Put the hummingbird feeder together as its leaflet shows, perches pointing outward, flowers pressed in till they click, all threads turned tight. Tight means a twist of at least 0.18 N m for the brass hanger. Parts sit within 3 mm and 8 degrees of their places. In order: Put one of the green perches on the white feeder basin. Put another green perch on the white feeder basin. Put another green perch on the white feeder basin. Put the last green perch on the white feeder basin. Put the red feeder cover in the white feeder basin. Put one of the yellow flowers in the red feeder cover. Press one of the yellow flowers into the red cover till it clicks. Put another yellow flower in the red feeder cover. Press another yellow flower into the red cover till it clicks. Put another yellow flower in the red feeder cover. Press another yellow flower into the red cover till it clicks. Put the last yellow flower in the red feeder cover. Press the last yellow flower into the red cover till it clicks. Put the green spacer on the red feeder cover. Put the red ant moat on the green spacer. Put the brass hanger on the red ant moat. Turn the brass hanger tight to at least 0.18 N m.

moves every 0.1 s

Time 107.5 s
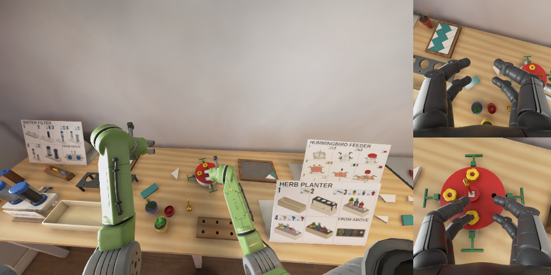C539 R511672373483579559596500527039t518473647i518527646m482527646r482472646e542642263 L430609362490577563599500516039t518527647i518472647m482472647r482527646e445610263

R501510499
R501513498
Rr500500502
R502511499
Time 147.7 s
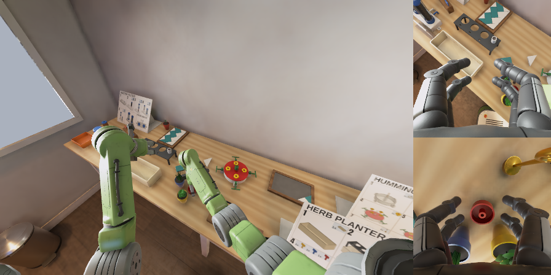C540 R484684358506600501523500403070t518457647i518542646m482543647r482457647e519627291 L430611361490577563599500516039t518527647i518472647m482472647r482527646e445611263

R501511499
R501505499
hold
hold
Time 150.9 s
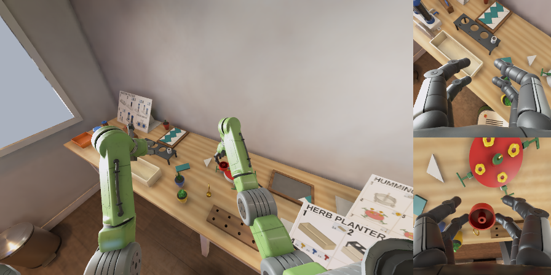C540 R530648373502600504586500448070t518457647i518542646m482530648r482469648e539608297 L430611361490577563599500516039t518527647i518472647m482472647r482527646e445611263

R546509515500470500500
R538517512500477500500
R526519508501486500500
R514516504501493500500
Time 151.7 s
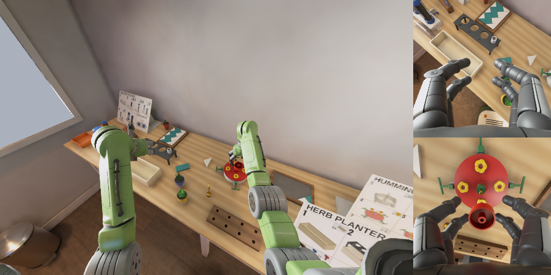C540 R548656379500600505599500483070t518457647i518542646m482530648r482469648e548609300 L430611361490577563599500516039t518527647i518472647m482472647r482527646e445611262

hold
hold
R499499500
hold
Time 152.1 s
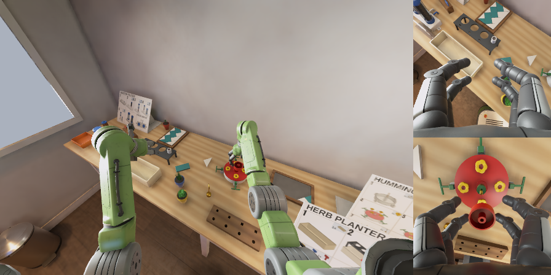C540 R548656379501600505599500483070t518457647i518542646m482530648r482469648e547609300 L430611361490577563599500516039t518527647i518472647m482472647r482527646e445611262

hold
hold
R501500505
R502501512500500501500
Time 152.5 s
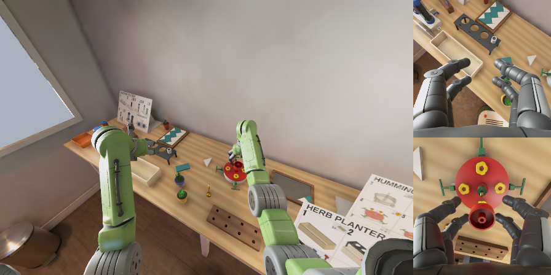C539 R548656381500600505599500483070t518457647i518542646m482530648r482469648e547609301 L430610361490577563599500516039t518527647i518472647m482472647r482527646e445611263

R503501519
R504502523501500501500
R503503517
R502504507
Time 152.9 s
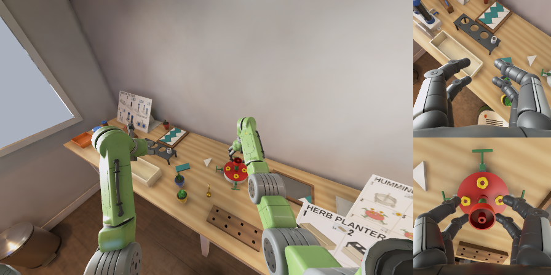C540 R549658389499600505599502483070t518457647i518542646m482530648r482469648e548605308 L430611361490577563599500516039t518527647i518472647m482472647r482527646e445611262

R501504501
R500503499
hold
hold
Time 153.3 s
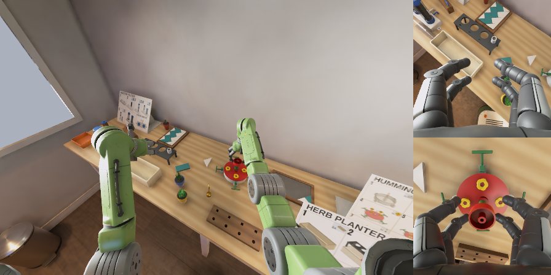C540 R549659390499600505599502483070t518457647i518542646m482530648r482469648e548605309 L430610361490577563599500516039t518527647i518472647m482472647r482527646e445611263

R500500499
hold
R500500498
R500504498
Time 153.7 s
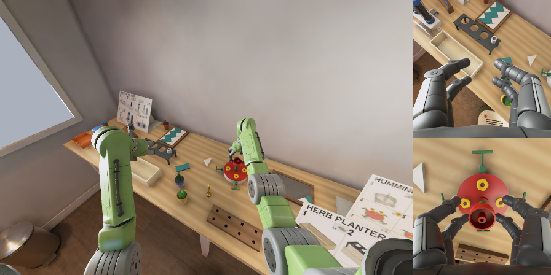C540 R549660389499600506599502483070t518457647i518542646m482530648r482469648e548605309 L430611361490577563599500516039t518527647i518472647m482472647r482527646e445611262

R500510498
R500513499500500501500
R501514500
R501511499
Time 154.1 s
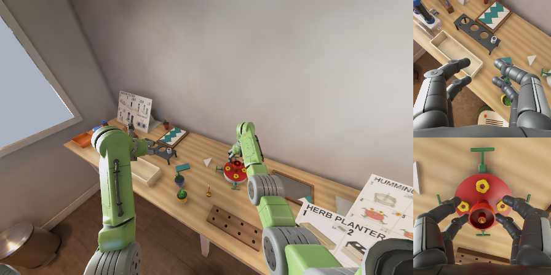C540 R549666390498600505599502483070t518457647i518542646m482530648r482469648e549607309 L430611361490577563599500516039t518527647i518472647m482472647r482527646e445611262

R500506499
R500502499
hold
R500499498
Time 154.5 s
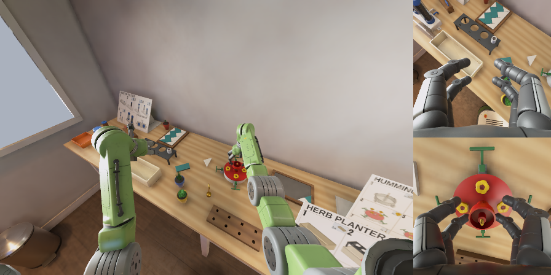C540 R549667390498600505599503483070t518457647i518542646m482530648r482469648e549608309 L430611361490577563599500516039t518527647i518472647m482472647r482527646e445611262

hold
Rm500510500r500490500
Rm500515501r500485501
Rm500516501r500484501
Rm500513499r500488499
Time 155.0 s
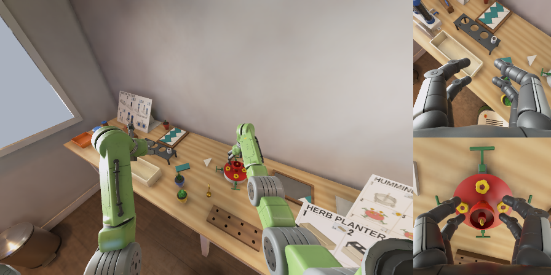C540 R549667390498600505599503483070t518457647i518542646m482542649r482456649e549608309 L430611361490577563599500516039t518527647i518472647m482472647r482527646e445611262

Rm500504498r500498498
Rm500499498r500502498
hold
Rm500498500
Rr500501500
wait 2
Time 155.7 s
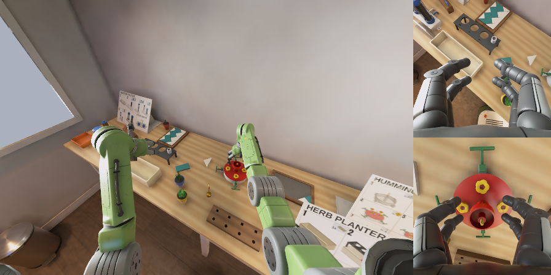C540 R549667390498600505599503483070t518457647i518542646m482544647r482455647e549608309 L430611361490577563599500516039t518527647i518472647m482472647r482527646e445611262

R500492499t500505500i500494500m500495500r500505500
R499483498t500511500i500490500m500489500r500511500
R497475496i500495500m500488500r500512500
R493473492501501499500t500505500i500495500m500495500r500505500
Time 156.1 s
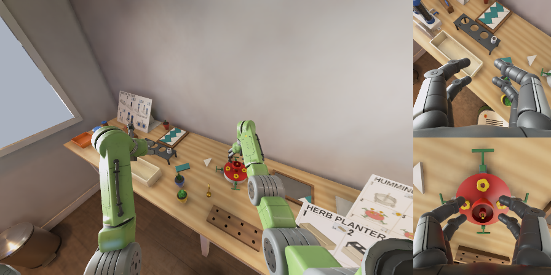C540 R549661389498600506599503483054t518466647i518536647m482536647r482464647e548606308 L430611361490577563599500516039t518527647i518472647m482472647r482527646e445611262

R482473482505505497500i500498500m500499500r500501500
R471477472510511494500t500506499i500491499m500493499r500507499
R463486465516517490500t500501500i500498500m500498500r500502500
R459495461520521488500t500504499i500496499m500495499r500506499
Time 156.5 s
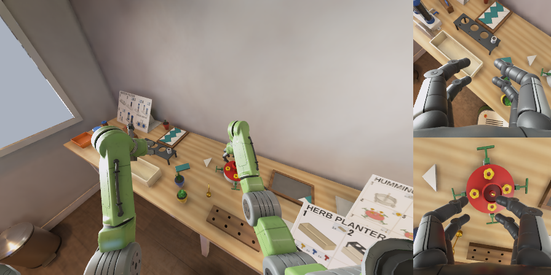C540 R538652380509597521595498469044t518470646i518530646m482531646r482469647e541615294 L430611361490577563599500516039t518527647i518472647m482472647r482527646e445611262

R457500460522523487500t500498500i500502500m500501500r500499500
R457503461523523487500
R458508463522521488500
R461514465519518490500
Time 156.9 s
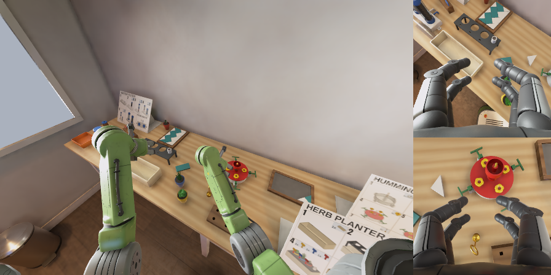C539 R520652365537582543579497438047t518469646i518532646m482531646r482469646e531628274 L430611362490577563599500516039t518527647i518472647m482472647r482527646e445611263

R466526469513513493500
R472537473507507496500
R478540479503503498500
R484537484
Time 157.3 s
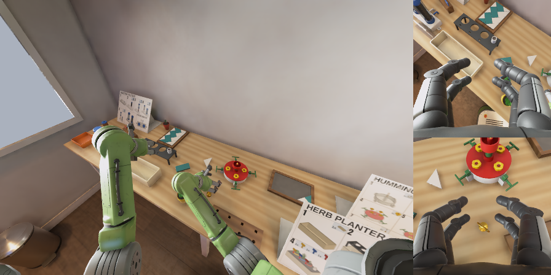C539 R508666354549573548570500428048t518469646i518532646m482531646r482469646e527633266 L430611362490577563599500516039t518527647i518472647m482472647r482527646e445611263

R490530489
R496520494
R499510497
hold
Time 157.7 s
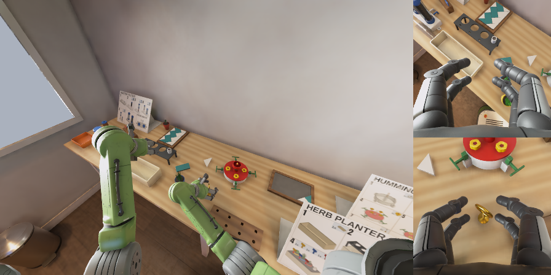C539 R505676351549573548570500428048t518469646i518532646m482532646r482469646e527636265 L430611362490577563599500516039t518527647i518472647m482472647r482527646e445611263

hold
hold
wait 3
R502499499
hold
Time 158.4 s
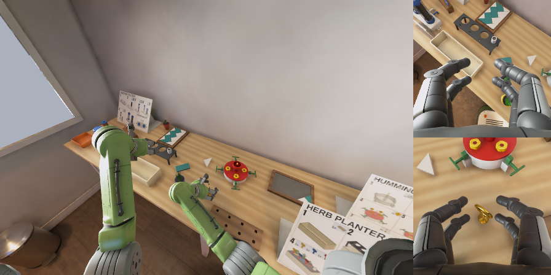C539 R505676351549573548570500428048t518469646i518532646m482532646r482469646e527636265 L430611362490577563599500516039t518527647i518472647m482472647r482527646e445611263

Re499489501
hold
R501501499
R501505500
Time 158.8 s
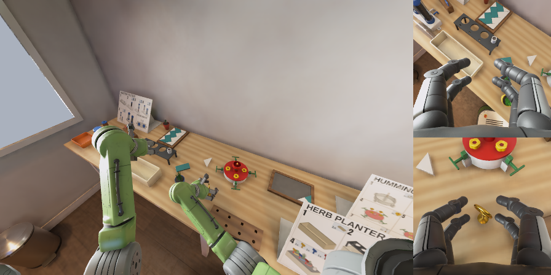C539 R505676351549573548570500428048t518469646i518532646m482532646r482469646e527635265 L430611362490577563599500516039t518527647i518472647m482472647r482527646e445611263

R503510500
R503515500
R503517499
R502515499499500501500
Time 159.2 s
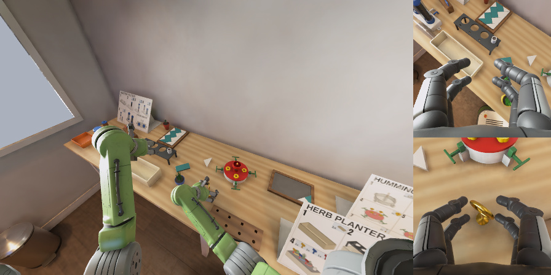C539 R506683351549573547570500428048t518469646i518532646m482532646r482469646e527637265 L430611362490577563599500516039t518527647i518472647m482472647r482527646e445611263

R501512499
hold
R501501499
hold
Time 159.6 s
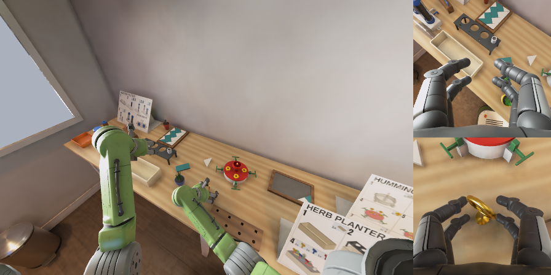C539 R506685351549574547570500428048t518469646i518532646m482532646r482469646e527637265 L430611362490577563599500516039t518527647i518472647m482472647r482527646e445611263

hold
Rm500491500r500509500
Rm500493502r500507502
Rm500493502r500507502
Rm500492501r500508501
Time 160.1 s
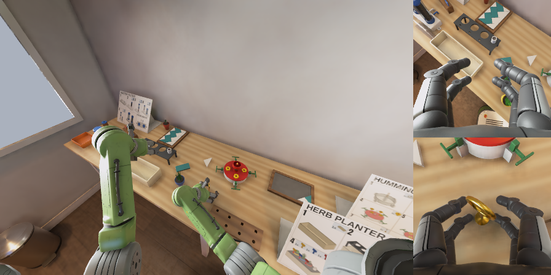C539 R506685351549574547570500428048t518469646i518532646m482525648r482475648e527637265 L430611362490577563599500516039t518527647i518472647m482472647r482527646e445611263

Rm500490499r500511499
Rm500489498r500511498
Rm500489498r500512498
Rm500489498r500512497
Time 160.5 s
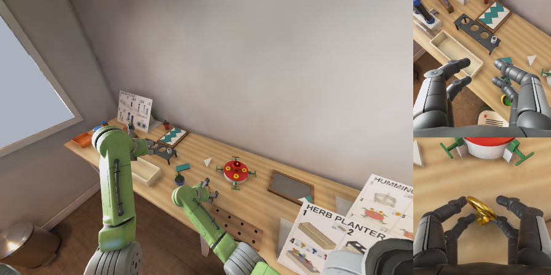C539 R506685351549574547570500428048t518469646i518532646m482520648r482481648e528637265 L430611362490577563599500516039t518527647i518472647m482472647r482527646e445611263

hold
hold
R503492500m500489497
R505484502
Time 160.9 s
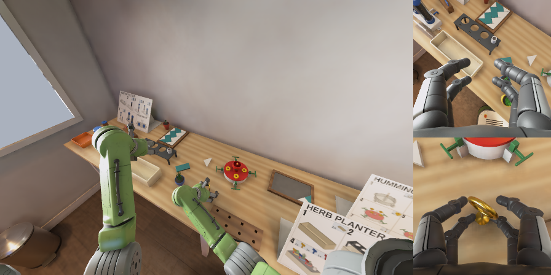C539 R506684351549574547570500428048t518469646i518532646m482520649r482481649e528637265 L430611362490577563599500516039t518527647i518472647m482472647r482527646e445611263

R510476506
R515469508
R521462512501498500500
R527460516500496499500
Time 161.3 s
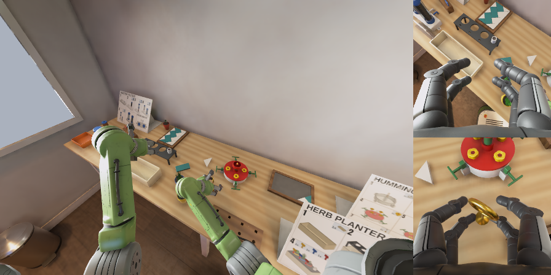C539 R512671355548574548571500429048t518468646i518532646m482520649r482481649e530635265 L430611362490577563599500516039t518527647i518472647m482472647r482527646e445611263

R534464521500491499500
R539470524500486500500
R544479525500481500500
R545484526501478500500
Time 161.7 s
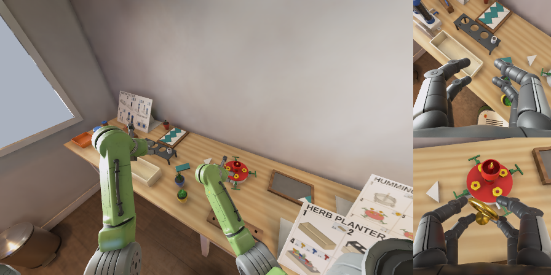C539 R528659366537574556584500445048t518468646i518532646m482520649r482481649e537634264 L430611362490577563599500516039t518527647i518472647m482472647r482527646e445611263

R543488526501477500500
R539489524501479500500
R530492518501484500500
R520494511501490500500
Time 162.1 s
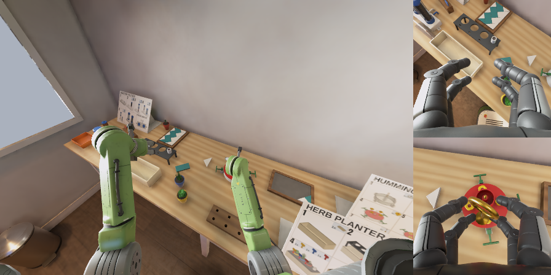C539 R544654376519574565596500472048t518468646i518532646m482520649r482481649e544635264 L430611362490577563599500516039t518527647i518472647m482472647r482527646e445611263

R509497504500495500500
hold
hold
R500499499
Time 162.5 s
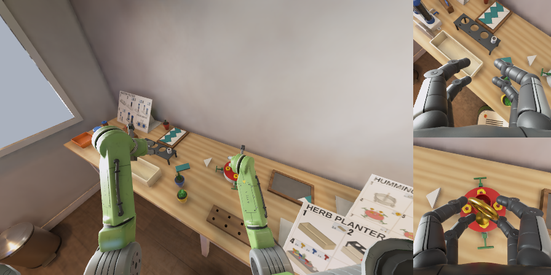C540 R547654377516574566597500477048t518468646i518532646m482520649r482481649e545634264 L430611362490577563599500516039t518527647i518472647m482472647r482527646e445611263

Re500493497
Re501493497
hold
R501499502
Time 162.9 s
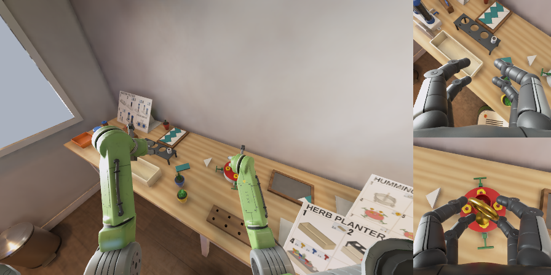C539 R547654377516574566597500476048t518468646i518532646m482520649r482481649e545633264 L430611362490577563599500516039t518527647i518472647m482472647r482527646e445611263

R502501509500500499500
R504502516499500499500
R505503522
R505503521
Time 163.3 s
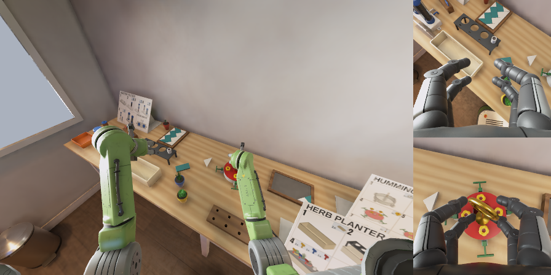C539 R548655384517574565597499476048t518468646i518532646m482520649r482481649e545632270 L430611362490577563599500516039t518527647i518472647m482472647r482527646e445611263

R503505512500500499500
R501505503
R500504499500500500500
R500502499
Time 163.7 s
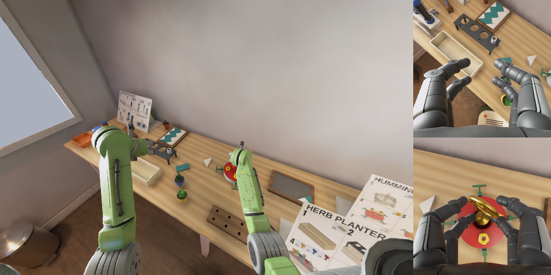C540 R549657388517575564597498476048t518468646i518532646m482520649r482481649e545631273 L430611361490577563599500516039t518527647i518472647m482472647r482527646e445611262

R500501499
hold
hold
hold
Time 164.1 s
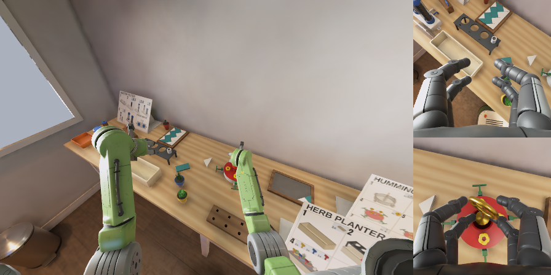C540 R549658388517575564597498476048t518468646i518532646m482520649r482481649e545631273 L430611362490577563599500516039t518527647i518472647m482472647r482527646e445611263

hold
hold
R499499498
hold
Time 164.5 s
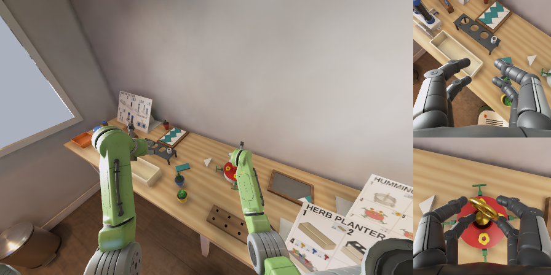C540 R549658388517575564597498476048t518468646i518532646m482520649r482481649e545632273 L430611362490577563599500516039t518527647i518472647m482472647r482527646e445611263

hold
hold
hold
R501501499
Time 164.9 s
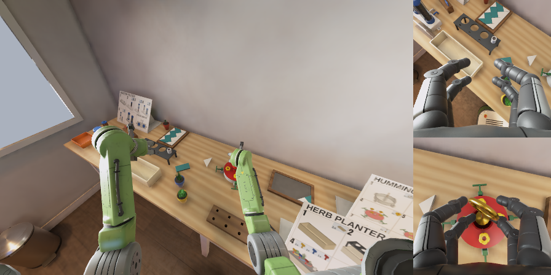C540 R549658388517575564597498476048t518468646i518532646m482520649r482481649e545632273 L430611362490577563599500516039t518527647i518472647m482472647r482527646e445611263

R501502499
R501502499
R501501499
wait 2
R500501500m500510500r500490500
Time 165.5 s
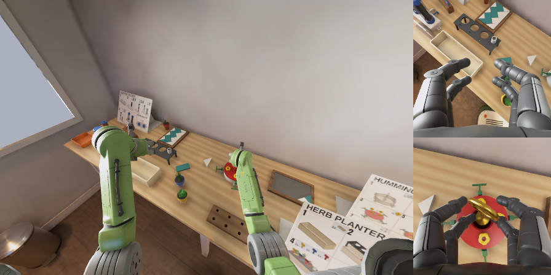C539 R549659388517575564597498476048t518468646i518532646m482520649r482481649e545632273 L430611362490577563599500516039t518527647i518472647m482472647r482527646e445611263

hold
hold
R501499499m500509499r500490499
hold
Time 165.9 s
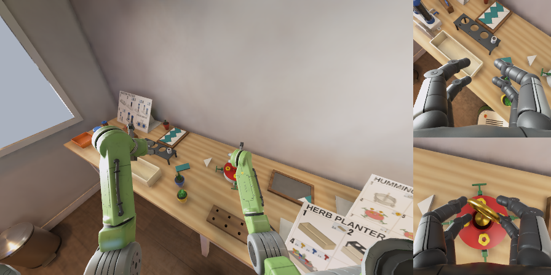C540 R549659388517575564597498476048t518468646i518532646m482530649r482471648e545632273 L430611362490577563599500516039t518527647i518472647m482472647r482527646e445611263

Rm500503498r500496498
hold
hold
hold
R499494495t500505500i500496500m500494499r500505500 L507503500501502500500t500506500i500495500m500495500r500506500e501505501
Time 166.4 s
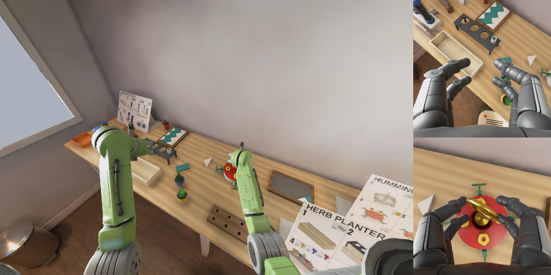C539 R549659388517575564597498476048t518468646i518532646m482532647r482467646e545632273 L430611362490577563599500516039t518527647i518472647m482472647r482527646e445611263

R497488489e500496494 L515507502501505500500t500511500i500490500m500490500r500511500e502512503
R496481483i500496500m500495500r500505500 L526511503502508499500m500490500
R496475481500500501500t500504500i500496500m500496500r500505500 L536515505503510499500
R497472483499501502500t500504500i500496500m500496500r500505500 L542520506504512499500
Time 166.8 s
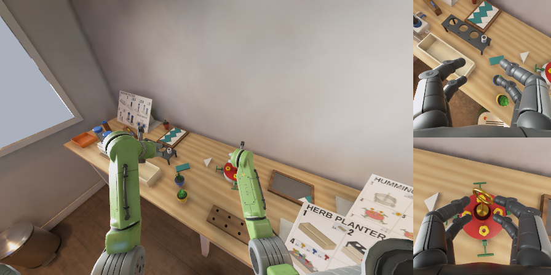C540 R547652382517575564597499476038t518474646i518528646m482527646r482473646e545630269 L441615363497575566600499506058t518538647i518463647m482463647r482537646e447616262

R498467487498503503500t500504500i500496500m500495500r500505500 L545521507504514498500
R499461493496506505500t500504500i500496500m500496500r500505500 L545522508504514498500
R500457499493511508500t500504500i500496500m500496500r500505500 L545522508504514498500
R501465504489520512500t500504500i500496500m500496500r500505500 L546522508504515498500
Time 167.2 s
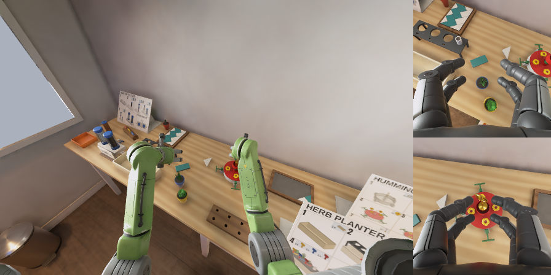C539 R547636379516579559594505468028t518479646i518523646m482522646r482479646e544623274 L461625367513571569599497485060t518538647i518463647m482462647r482538646e449622259

R501478508485528515500t500504500i500496500m500496500r500505500 L545522508504515498500
R502488509484532515500t500504500i500496500m500496500r500505500 L545522508504514498500
R503495509484532515500t500504500i500496500m500496500r500505500 L545522508504514498500
R503498509483532515500t500504500i500496500m500496500r500505500 L546522508504514498500
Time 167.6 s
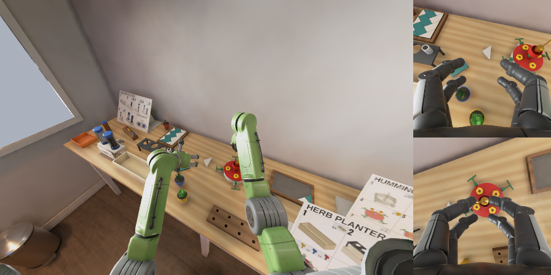C540 R548631382517593532568512428019t518484646i518519646m482517646r482484647e543607293 L481635370529567568593496465060t518538647i518462647m482462647r482538646e452626259

R503497509484532515500t500504500i500496500m500496500r500505500 L546521508504514498500
R503498508485530514500t500504500i500496500m500496500r500505500 L546521508504514498500
R503500506487526513500t500504500i500496500m500496500r500505500 L546521507505515498500
R502503503492518509500t500504500i500496500m500496500r500505500 L545521507505515498500
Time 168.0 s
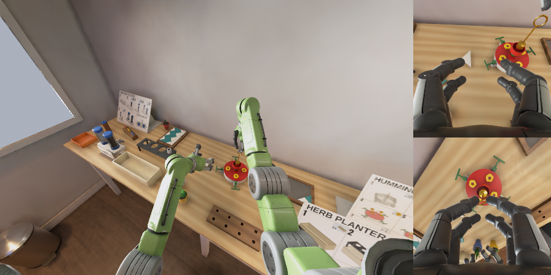C540 R548631385504600504528503404009t518489646i518514646m482513646r482490647e547592308 L502644373544563564584496446060t518538647i518462647m482462647r482538646e455629262

R501506501496510505500t500504500i500496500m500495500r500505500 L545521508504514498500
R500504499t500504500i500496500m500495500r500505500 L545521508504514498500
Rt500504500i500496500m500495500r500503500 L545521508504514498500
Rt500503500i500496500m500495500 L545522508504514498500
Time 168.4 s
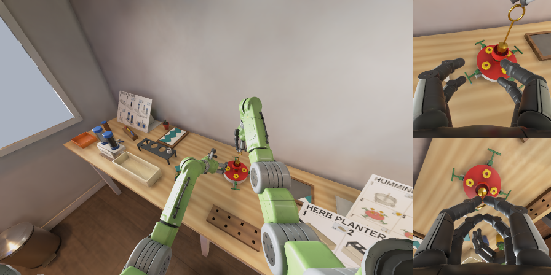C540 R549633385500600500519500402000t518494646i518510646m482508647r482494647e548592311 L522654377558559557571498429060t518538647i518462647m482462647r482538646e459630269

Ri500496500 L543522508504513498500
Ri500496500 L538525507503510498500
Rt500503498i500496498m500494497r500506497 L530527506502507499500
Rt500505498i500494497m500491496r500509496 L518523503
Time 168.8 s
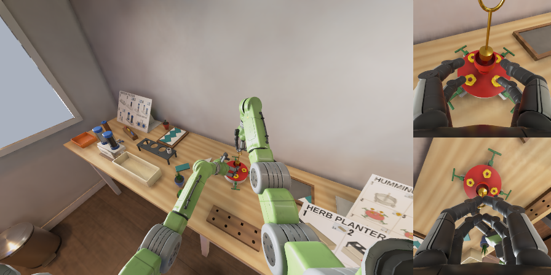C540 R549633385500600500519500402000t518494647i518508647m482507647r482494647e548592310 L539665379567555549559500419060t518538647i518462647m482462647r482538646e465630278

Ri500495498m500493497r500508497 L506516500501501499500
Rt500504499 L501509498
Rr500507497
Ri500495498m500494497
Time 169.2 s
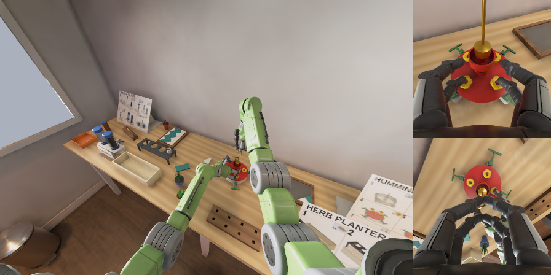C540 R549633385500600500519500402000t518495647i518508647m482506647r482494647e548592310 L541670380568554549558500419060t518538647i518462647m482462647r482538646e466630279

Rr500506497
Rt500503498
hold
R499502498i500496498 L499502499
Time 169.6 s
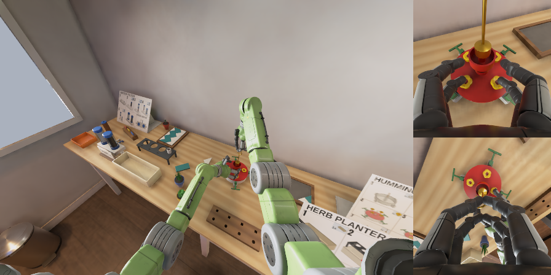C540 R549633385500600500519500402000t518495646i518508647m482506647r482494647e548592310 L541670380568554549558500419060t518538647i518462647m482462647r482538646e466630278

R499506498500501500500 L498506499
R499510498m500495498r500505497 L498509499
R499513498 L499509499
R499514498 L499508499
